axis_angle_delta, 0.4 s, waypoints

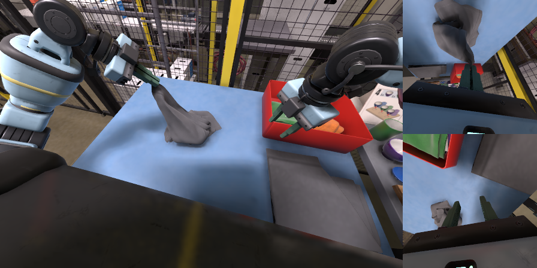R 478 -141 197, 10 10 -99, -81 -57 -14, 45. L 518 256 253, 37 -52 -77, 93 17 32, 3. Base. Head 14 54. Camera 184 18 501, 56 14 -81, 25 -97 0

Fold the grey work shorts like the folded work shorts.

right position: 0.0 0.0 0.0
left position: 0.9 4.5 -3.9; rotation: 0.20 0.86 -0.47 4.3; gripper: 0.6
base: 0.0 0.0 0.0
